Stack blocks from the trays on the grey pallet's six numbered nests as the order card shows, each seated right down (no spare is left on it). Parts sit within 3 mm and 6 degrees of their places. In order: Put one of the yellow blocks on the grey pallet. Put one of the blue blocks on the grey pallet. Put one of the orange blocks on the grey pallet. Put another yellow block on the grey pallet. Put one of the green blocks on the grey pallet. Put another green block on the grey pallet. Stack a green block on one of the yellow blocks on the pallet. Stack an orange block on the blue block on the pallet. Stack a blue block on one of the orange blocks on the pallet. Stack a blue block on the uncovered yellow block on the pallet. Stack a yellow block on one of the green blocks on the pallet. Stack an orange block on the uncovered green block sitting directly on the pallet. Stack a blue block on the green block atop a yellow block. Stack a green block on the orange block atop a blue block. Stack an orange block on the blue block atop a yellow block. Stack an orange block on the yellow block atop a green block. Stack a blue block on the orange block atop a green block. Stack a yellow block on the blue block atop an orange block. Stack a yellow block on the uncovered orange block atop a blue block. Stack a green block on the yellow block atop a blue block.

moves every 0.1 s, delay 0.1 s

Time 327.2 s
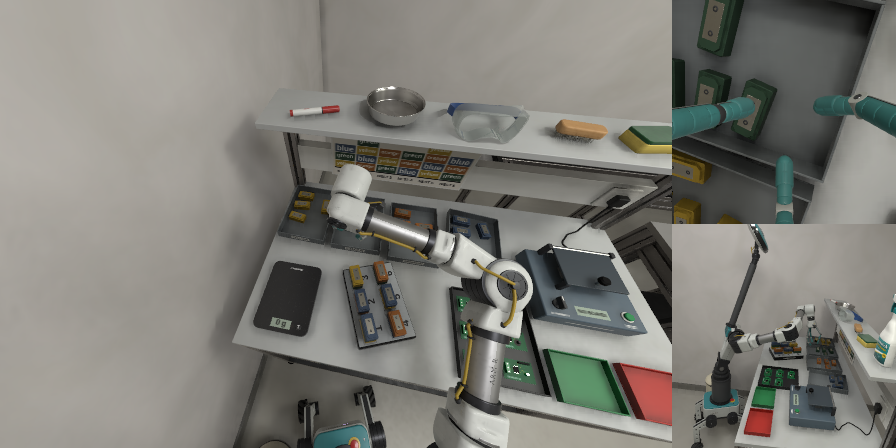C555 R513667365505597525459525412055t500466699i530517700m471517700e581617292

R498518523504489501500e499512506
R498510511e502509503
Re501507503
R499501501501499500500
hold
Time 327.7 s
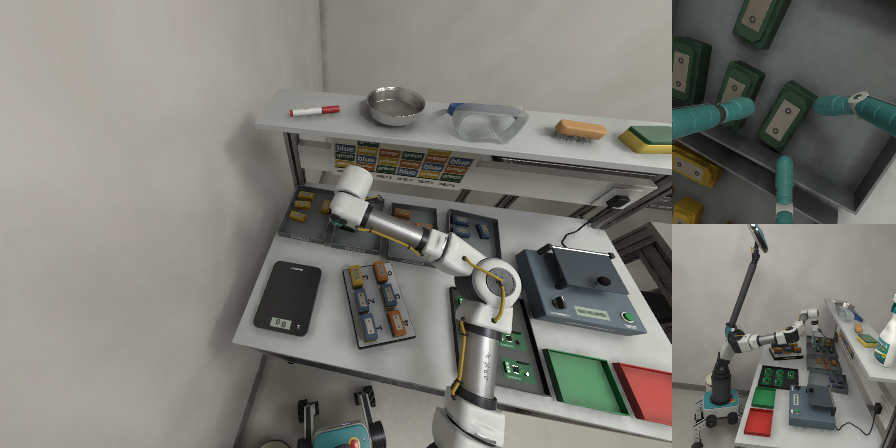C555 R512672371501596528467527409055t500466699i530517700m471517700e582620294

hold
hold
R498508499497500501500
R497516498493500502500
R497522499492500502500
R497521499494500501500
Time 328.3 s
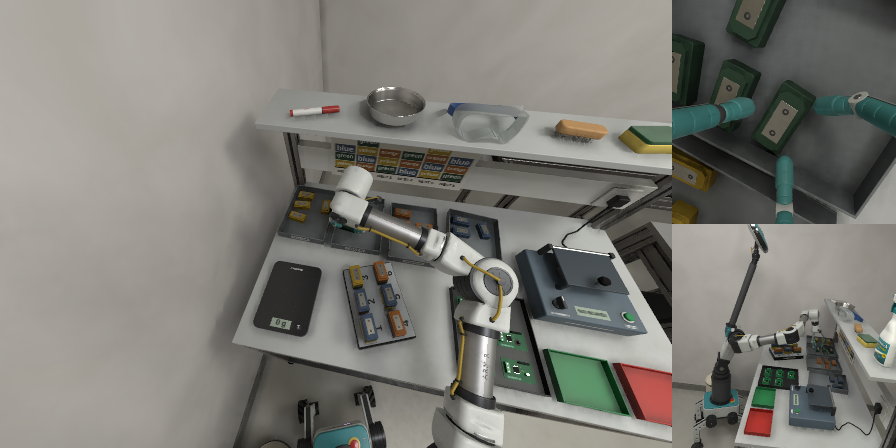C555 R512676371500597523467522408055t500466699i530517700m471517700e580622295

R498514499
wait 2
Rm499500500
hold
Rm498500500
Rt500503500i497499500m501499500
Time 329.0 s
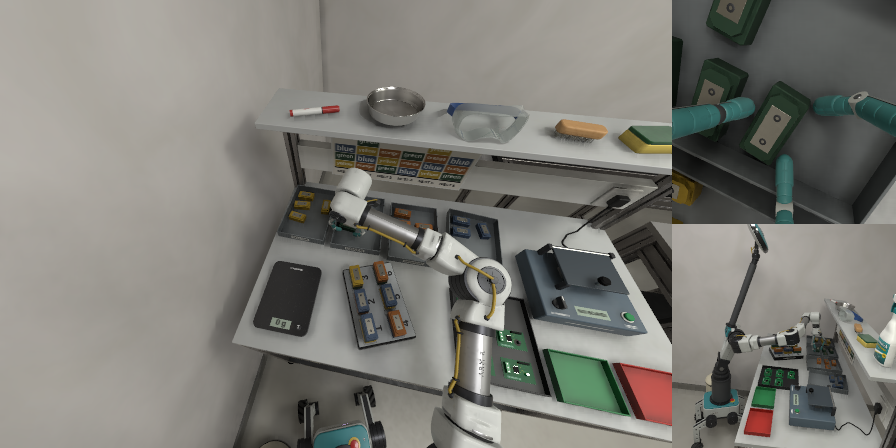C555 R511679371500598521467519408054t500466699i530516699m472517699e580624296

Rt500505500i492496500m503498500
Rt500505500i495498500m504498500
Rt500505500i496498500m504498500
Rt500499500i500500501m504498500
Rt500499500m504497500
R500497498t500502500i499499500m500499500
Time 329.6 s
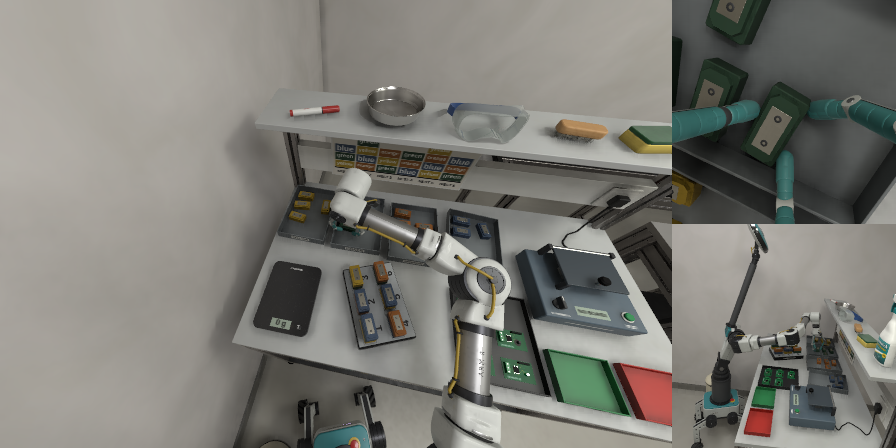C555 R511680371500598521467519408044t500470700i524514700m477514699e580624296

R500491498t500507499i493496498m504497499
R500484496500501500500t500509498i492495497m506496498
R503473485500506500500t500508498i492495498m507495498e503487494
R507466471499512500500t500508498e511482489
R514462453499518500500i497496499m505494498e523478483
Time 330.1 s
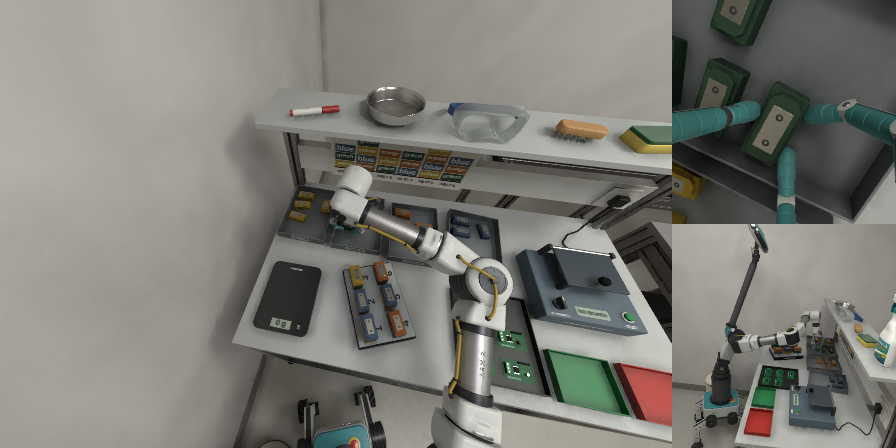C555 R512675369500598520464519409037t500472699i519513698m480514699e581620294

R519461438499522501500i498495499m502495499e531477479
R521463429499524501500e534477476
R522465426498525501500i499494499m501494499e534477473
R521471428498524500500e532482474
R521478432498523500500e529486476
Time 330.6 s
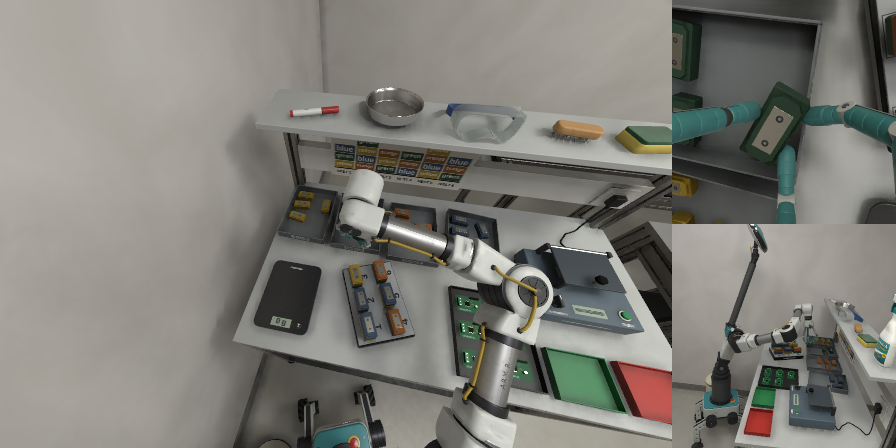C555 R520661346505598519439518423036t500472699i518513698m481513698e594611285

R521485428498524500500e530489475
R523490423498525501500e532491473
R525494419498526501500e534491469
R526495416498526501500i500494499e536492466
R526496415498526501500e534492464
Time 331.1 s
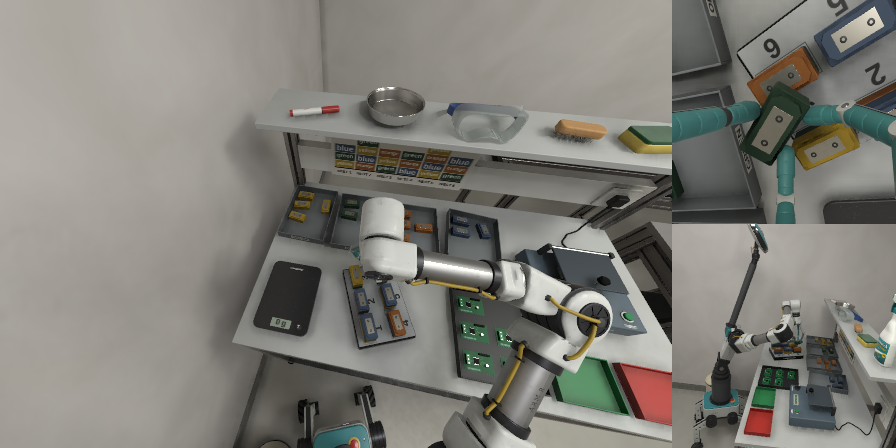C555 R529656316509598516417516447036t500472699i518513698m481513698e607606273

R525498417498526501500e532494464
R522502426498524501500e529497467
R518507438498521501500m500494499e525501473
R512511456498515501500e518504482
R507513473498510501500e512506490
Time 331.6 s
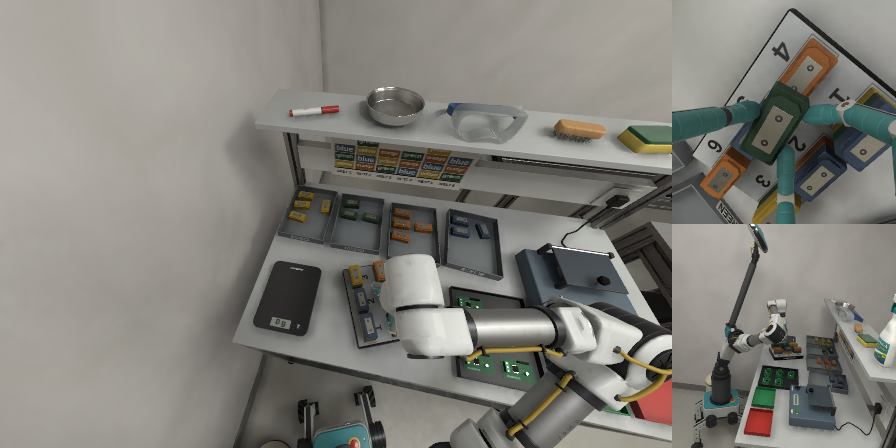C555 R539657287512599512404514476036t500472699i519512698m481513698e618604261

R503510487498505500500
hold
R499502497
hold
hold
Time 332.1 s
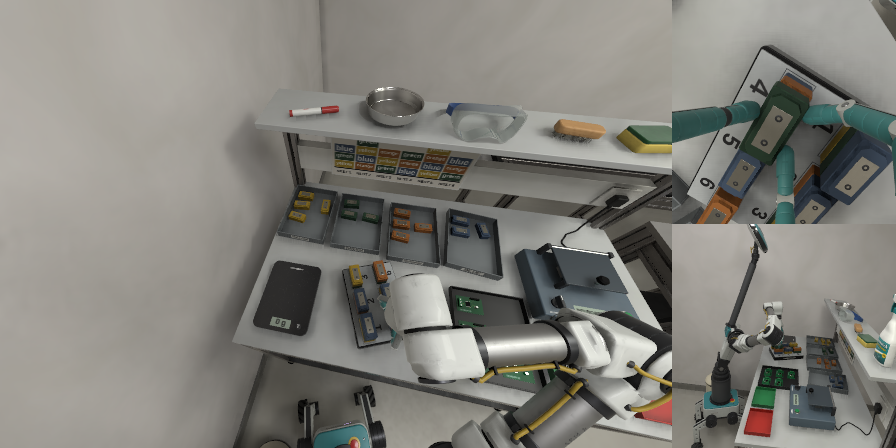C555 R540660283512599509403514482036t500472699i519512698m481513698e619605260

hold
R499500500498501501500
R499501501496501502500
R499503501496501502500
R499504500
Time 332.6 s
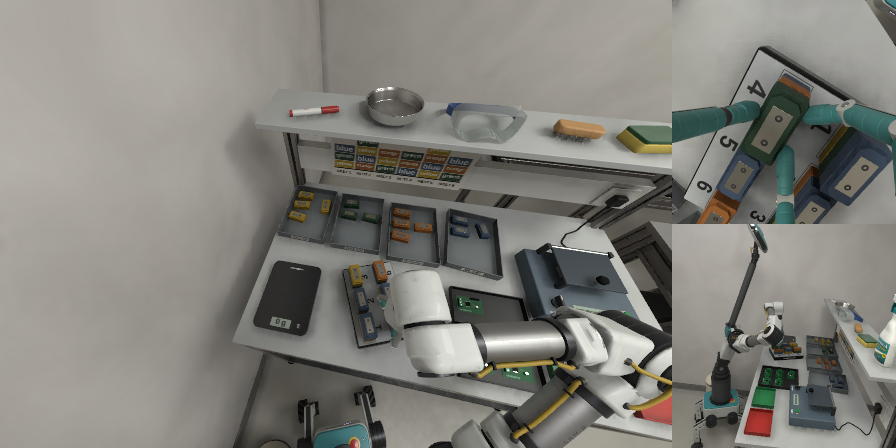C555 R540661283511599506402512483036t500472699i519512698m481513698e619606260

R499505499
R499505499
R499504499
hold
hold
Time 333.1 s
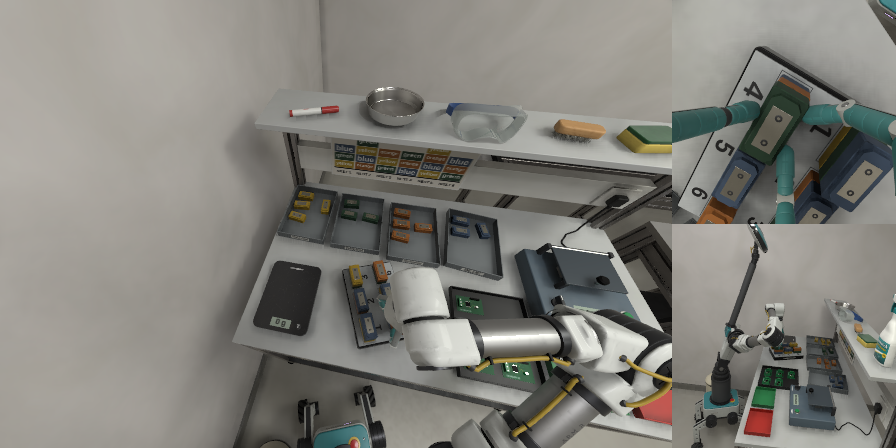C555 R540663283510599505402511483036t500472699i518512698m481512698e620607261

hold
R499499499t500504499i500497500m500497500
Rt500501500i500500501m500501500
Rt500499500i501501500m499501500
Rt500499500i502501500m498501500
Rt500498500i503501500m497501500
Rt500497500i503501500m497501500
Rt500495500i507503501m493503501
Rt500498500i507503501
Ri506502501m495502501
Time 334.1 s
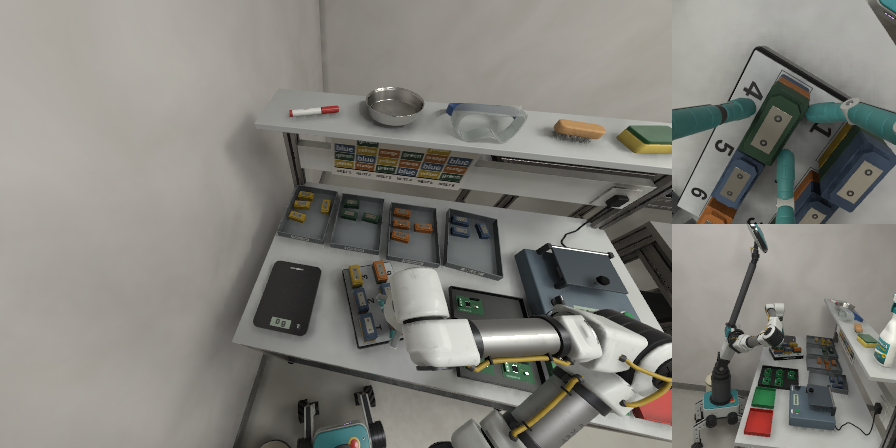C555 R540663283510599505402511483050t500466699i525516699m475516699e620607261

R499496499i503501500
R499489499m498500500
R500481500i501500500
R501474506500496500500
R504471516501491500500
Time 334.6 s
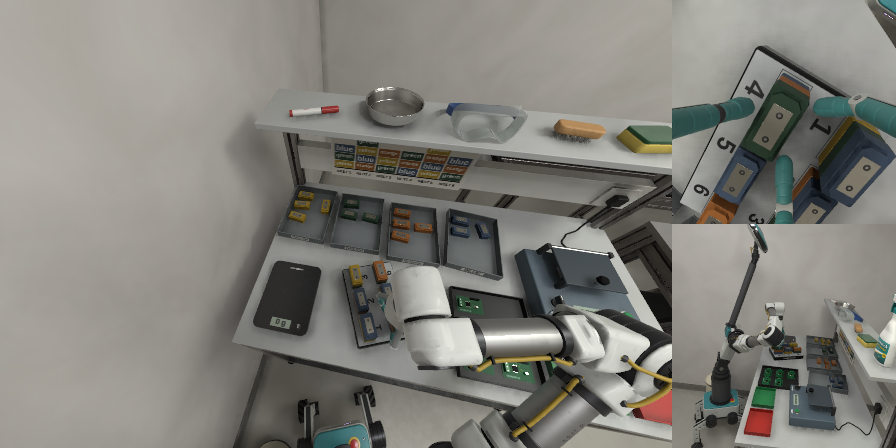C555 R540660283510599505402511483055t500466699i529517699m471517699e619606260

R509476535501483501500e503509504
R515485554502477501500e505518509
R519496567503472501500e507525512
R522505574503470501500e508530514
R523513577504468501500e507531514
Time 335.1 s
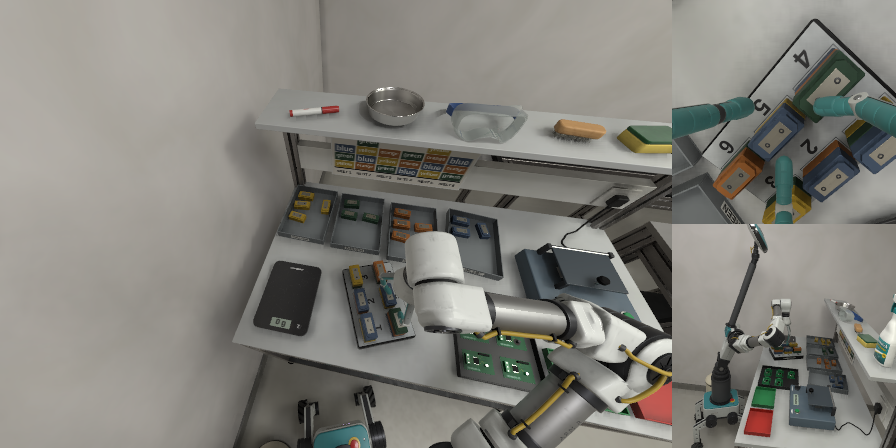C555 R544653301507599509410510458055t500466699i529517700m471517699e620611264

R524518580504467501500e506533515
R524522582504466502500e504530514
R524523583504465502500
R524523583504465502500
R524523580504466502500
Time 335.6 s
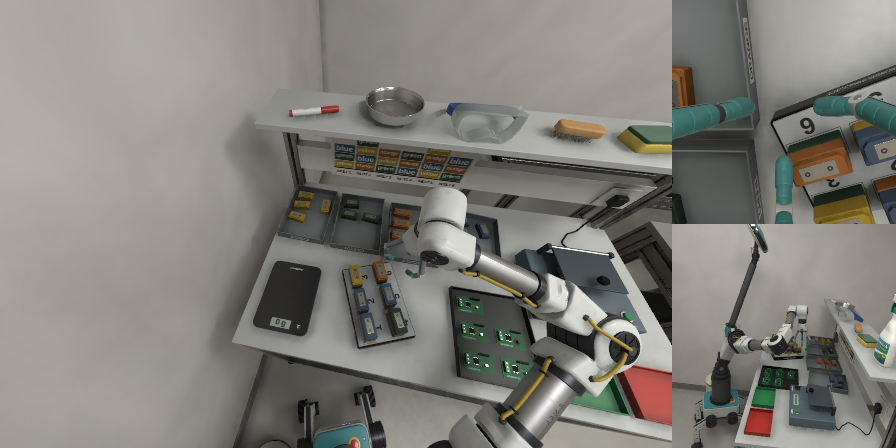C555 R553660333498599513437509422055t500466699i529517700m471517699e620622270

R521524571504469502500
R517524559503474502500e490515516
R512522541503481502500
R507517525502487501500
R503510512
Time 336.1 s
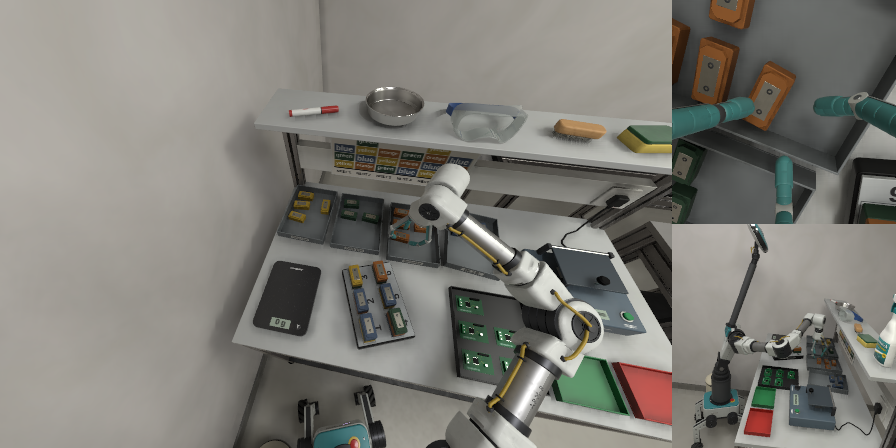C555 R560670358490599513469509405055t500466699i529517700m471517699e616628276

R500504505502496500500
R499501501
hold
hold
R499499498500501500500
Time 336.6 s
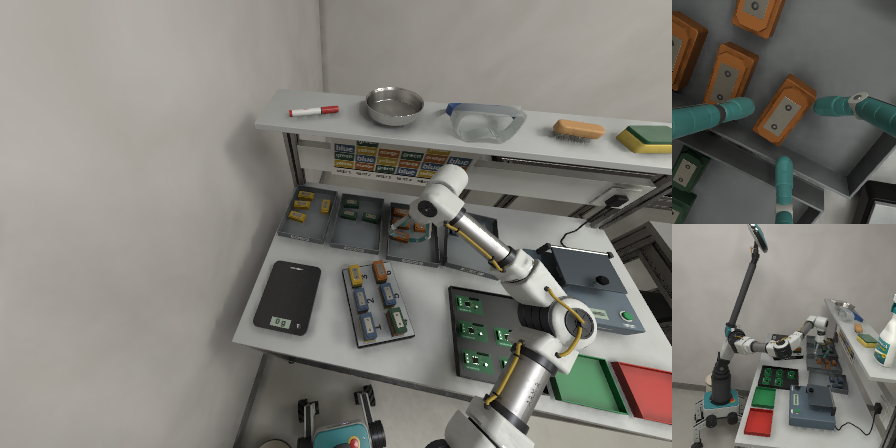C555 R560673361489598514474511404055t500466699i529517700m471517699e616629277

R499501496500503500500
R499504494500505500500
R499509495500505500500
R499513496
R499516498
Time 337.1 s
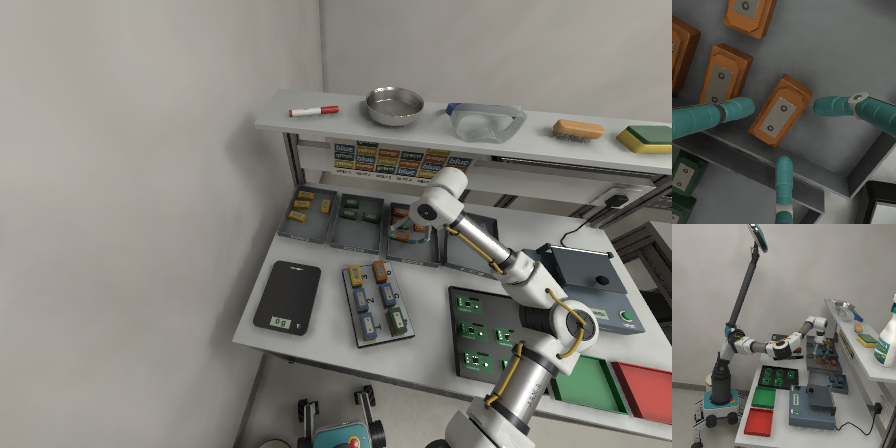C555 R560675360489598514470510405055t500466699i529517700m471517699e618630276

R499517499
R499512499
hold
hold
R499500498
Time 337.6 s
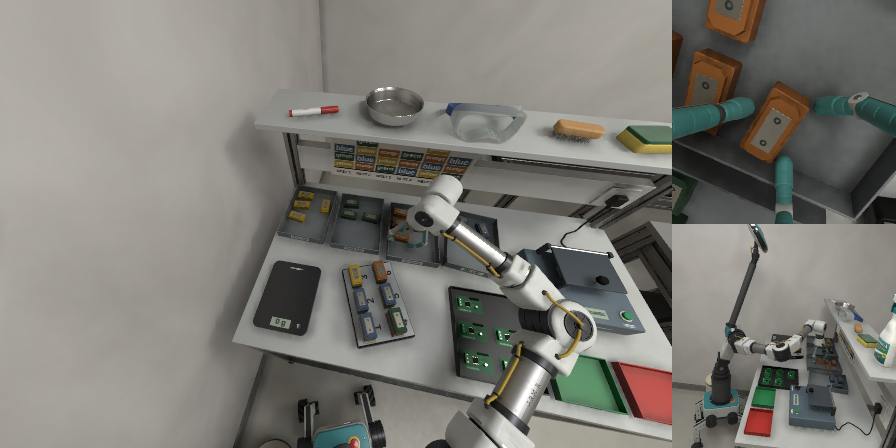C555 R560680359490598514469510405055t500466699i529517700m471517699e619632276

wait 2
Rt500506500i496498500m505497500
Rt500510500m509495500
Rt500505500i496498500m504498500
Rt500499500i496498500m499500500
Rt500499500
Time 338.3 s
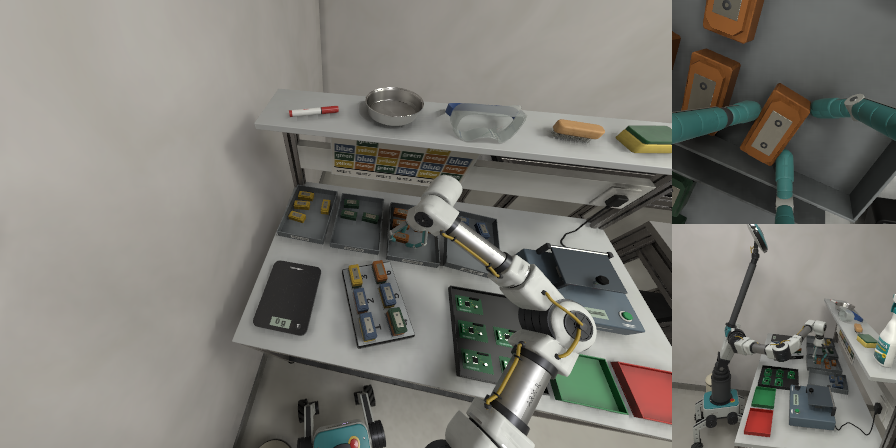C555 R560680359490598514469510405045t500472700i526515699m476515700e619632276

R499498499i496497500m499500500
R500493499t500503499i498499499m503498499
R499487498500501500500t500508498i494496498m508495498
R498476495500505500500i494496498m508495498
R494466489500511500500
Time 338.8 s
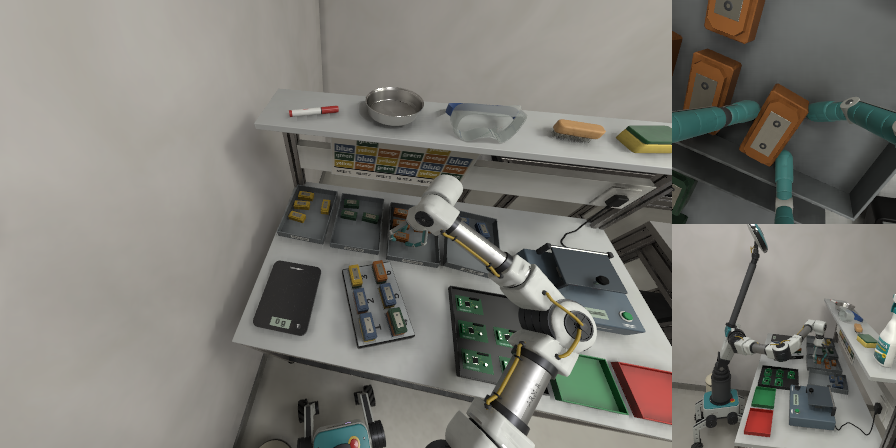C555 R560678359490598514469510406040t500472699i521514699m478513698e618631276

R489460477500519500500t500507499i495495499m503497500e498482496
R483462462500524500500i496494499m501497500e502481491
R476465446499529500500i498494499e505481487
R471469434499533500500e506481485
R468472427499536500500i499494499m501495499e504480486
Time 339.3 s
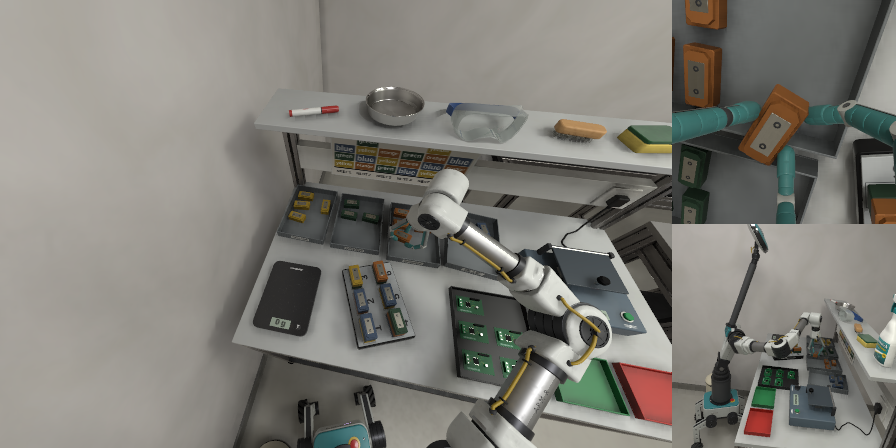C555 R555664347494598516443510418037t500472699i519513698m481513699e619623271

R468475425499537500500e502478486
R468480424499537501500
R467486423498537501500m499495499
R468493426498535501500
R471500434498531501500e494480493
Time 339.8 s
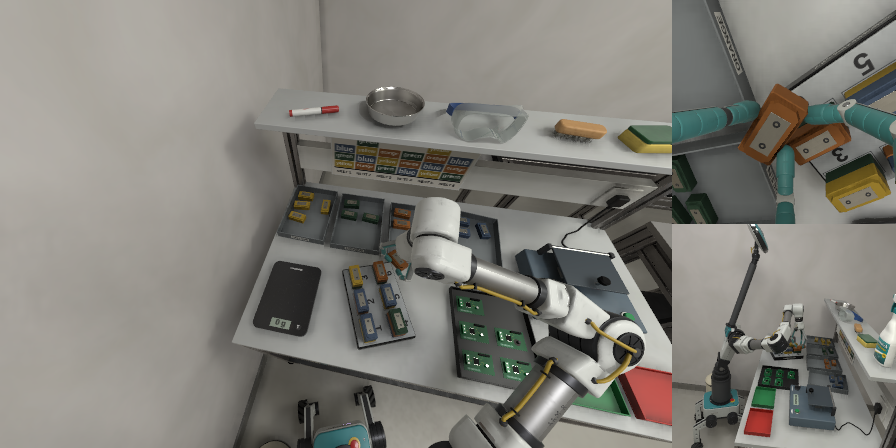C555 R543656318502598517411509455037t500472700i519513698m480512698e619614267

R478507449499525501500e496485494
R485511466499517501500t500507498i500494499m499496500
R492511481499510500500
R496508491
R498504496499502500500
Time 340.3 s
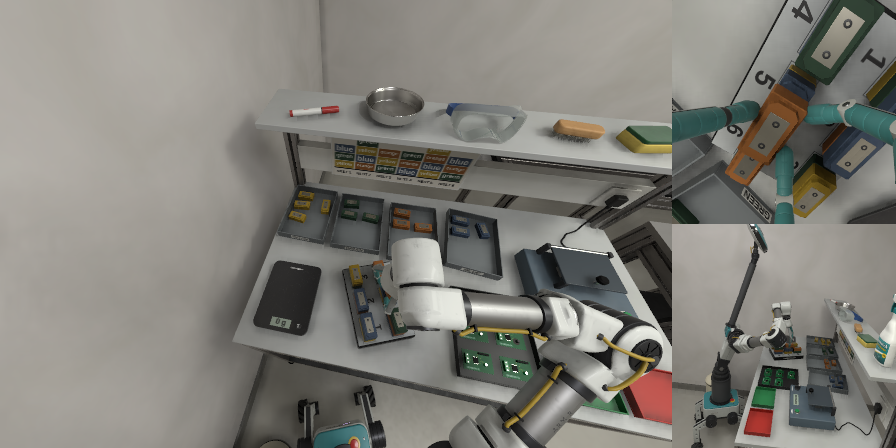C555 R537660302506599516402509482037t500472699i519513698m480512698e617610266

hold
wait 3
R499498499
hold
R499498500
hold
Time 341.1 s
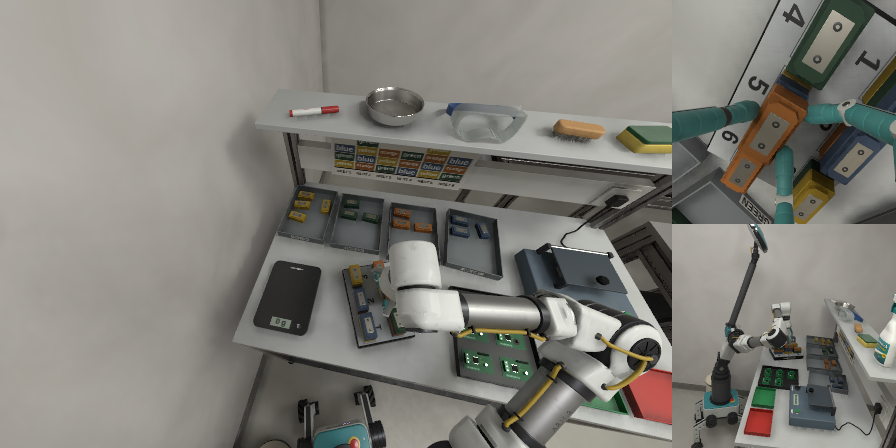C555 R537660302506599515402508483037t500472699i519513698m480512698e617610266

hold
hold
hold
R499501497502499502500
R499503496503498503500
R500504496
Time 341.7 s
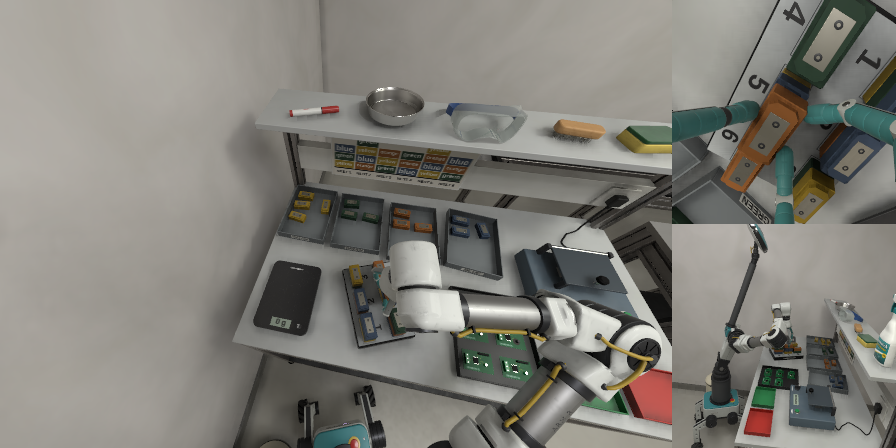C555 R537661302504599516402507482037t500472699i519513698m480512698e619611265

R500505497
R499505498
R499505499
R499503499
R499502498
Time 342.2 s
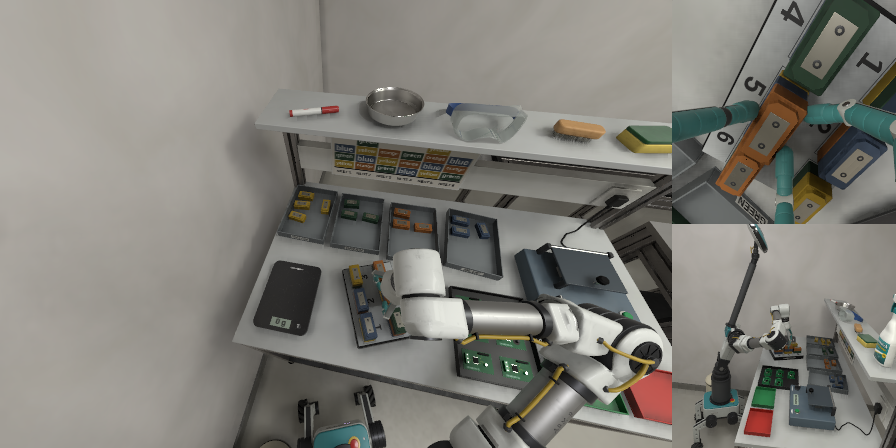C555 R537663301503598517402506481037t500472699i519513698m480512698e620613265

hold
hold
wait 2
R498499499t500504499i500497500m499498500
R498498499t500500501i500500501m501500500
Rt500499500i501500500m499501500
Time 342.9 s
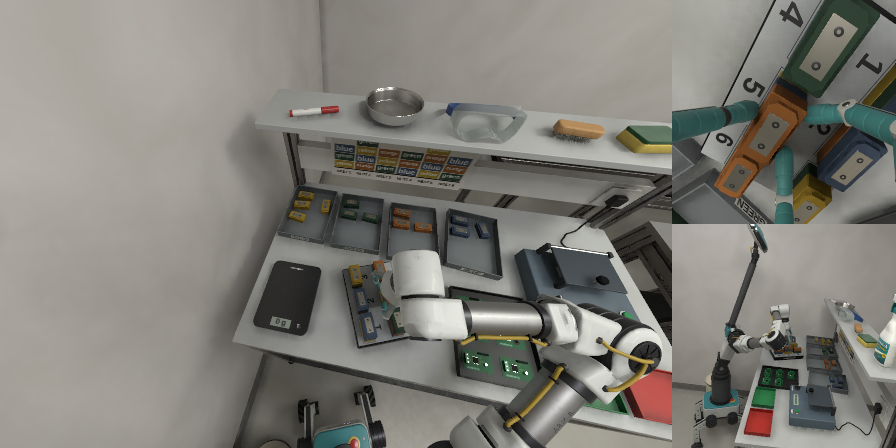C555 R536663301503598517402506481038t500471700i519513699m480512698e620613265

Rt500499500i502501500m498501500
Rt500498499i503501499m497501500
Rt500498500i503501500m497501500
Rt500496500i506503501m494503501
Rt500498500i506503501m494503501
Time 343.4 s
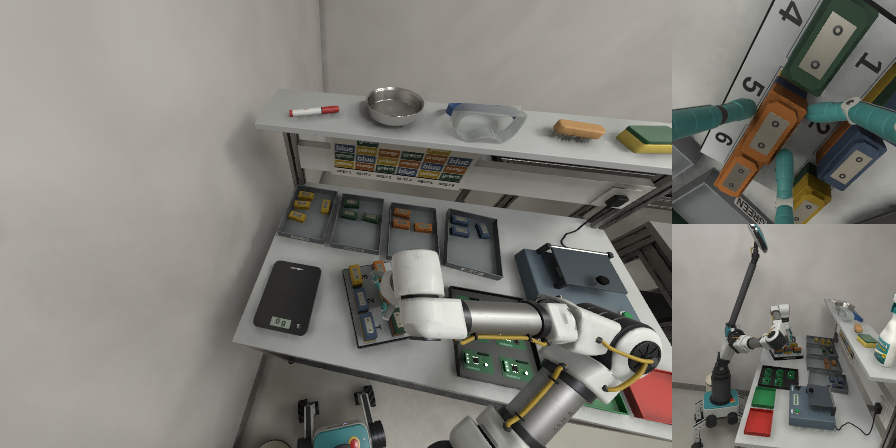C555 R536663301503598517402506481047t500467699i524515699m476515699e620612265

Ri505502501
R499497499i503501500
R499490498501500500500m499500500
R500482500502499499500i501500500m499500500
R504473504501496499500
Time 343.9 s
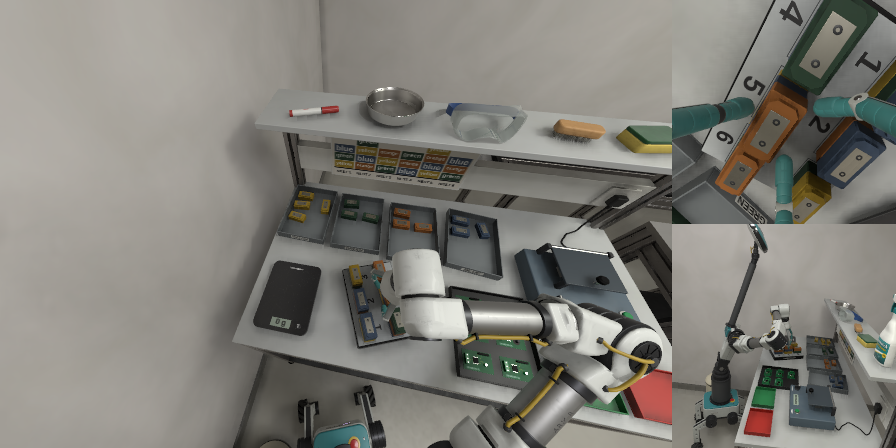C555 R536661301503598518402506481054t500466699i529517699m471516699e619612265

R509469514500491498500
R521474531498484496500e501505502
R531483548497476493500e502512506
R540496561497471492500e504518508
R545506567497468491500
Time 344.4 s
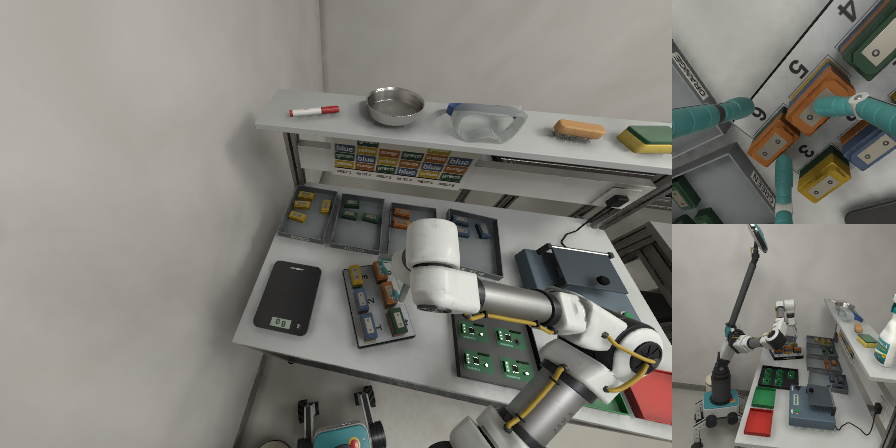C555 R545652314504599516409511459055t500466699i529517699m471517699e619613266

R548514570498467490500
R549519572500465489500e501516509
R549522574501464488500e500514508
R550522574502464488500e499513508
R550521573503464489500e498517511
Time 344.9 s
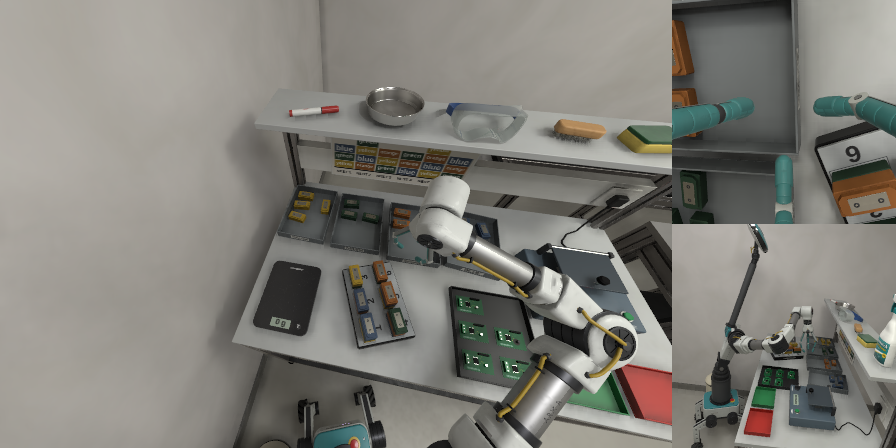C555 R564660343509598517440519422055t500466699i529517699m471517699e619619270

R549522571504465489500e498519512
R544523563505468490500e500519509
R536524551505472491500
R524521535504480494500
R514516521502487496500
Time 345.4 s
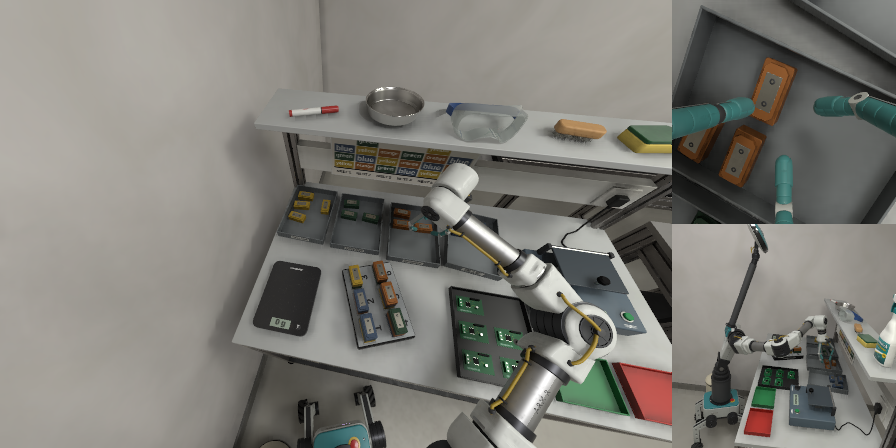C555 R581669367512596525479527406055t500466699i529517699m471517699e618625273

R506509510501493498500
hold
R499500500500499500500
R499499499
hold
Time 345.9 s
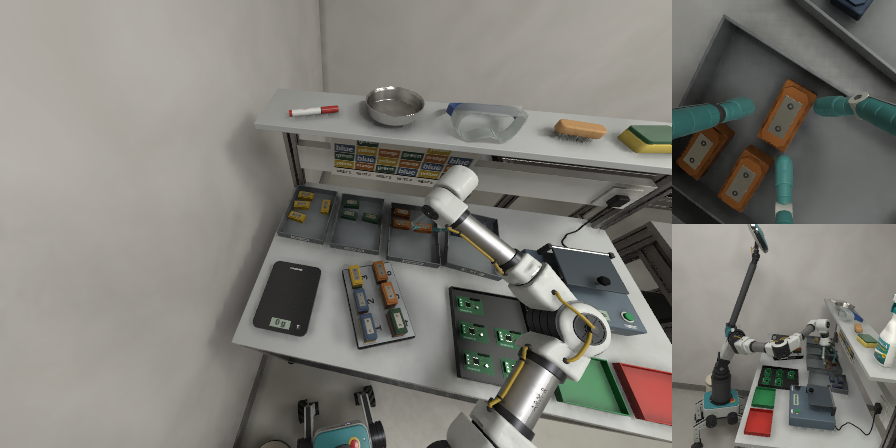C555 R582671370512596526485528405055t500466699i529517699m471517699e618627274

hold
R499508498496498501500
R499518498493496501500
R499523499492497501500
R499522500494498501500
R499514499
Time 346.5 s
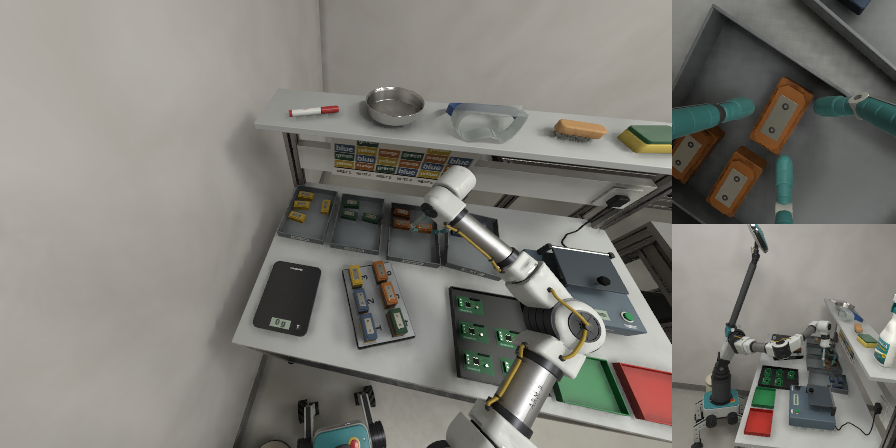C555 R582677369510597520487521403055t500466699i529517699m471517699e617628276

hold
hold
hold
Rm499501500
Rt500502500i498499500m502499500
Rt500508500i496498500m505497500
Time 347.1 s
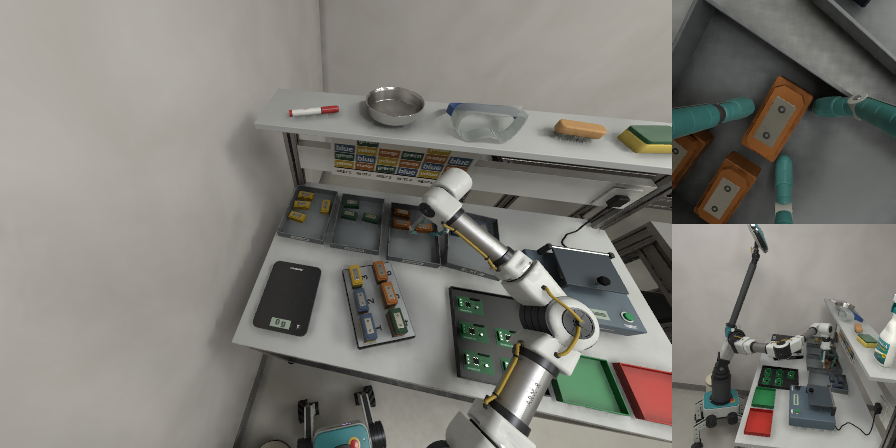C555 R582680369509598518487519403053t500467699i528516699m471516699e617629276

Rt500510500i496498500m508496500
Rt500505500i496498500m504498500
Rt500499500i496497500m499501500
hold
R499497498t500502499i500499500m501500500
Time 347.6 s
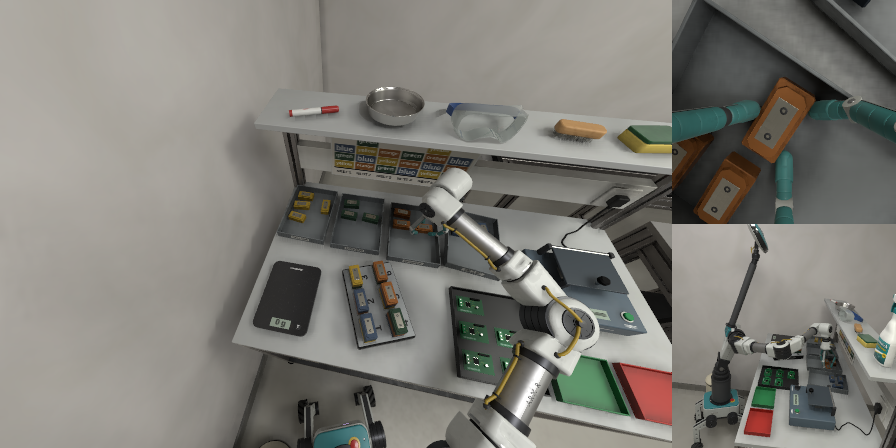C555 R582680369509598518487519403044t500470700i523514699m475515699e617629276

R498491498502500499500t500507498i495496498m506496499
R496483496504502499500t500509498i493495498m508495498e501494497
R488472490505508499500e499490497
R477464482505515500500e495484500
R460464472501522501500i497494499m501497500e485481506
